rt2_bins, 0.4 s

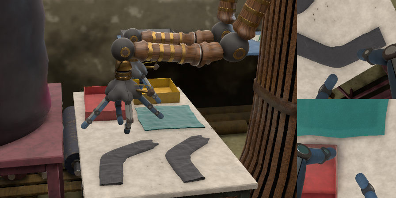R 525 -254 126, 0 0 -100, 72 70 -1, 62, tips 0 -41 179, 144 0 159, 0 41 179, -144 0 159. L 625 160 176, 0 0 -100, -14 99 0, 62, tips 0 41 179, 145 0 158, 0 -40 179, -145 0 158. Base. Camera 815 1563 808, -18 -92 -35, -98 19 1

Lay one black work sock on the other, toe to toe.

0 130 200 114 127 127 103 174 128 128 128 128 128 128 128 128 128 128 128 128 142 146 97 127 128 103 174 128 128 128 128 128 128 128 128 128 128 128 128 128 128 128
